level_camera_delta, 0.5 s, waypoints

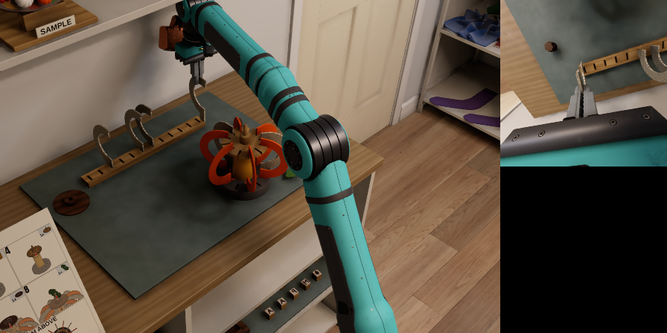R -116 1006 1535, 0 100 -1, -77 0 -64, 3. Base. Camera 1176, 2 65 76, 100 -3 0

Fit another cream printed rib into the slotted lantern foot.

R619493402501569500497 B500500500
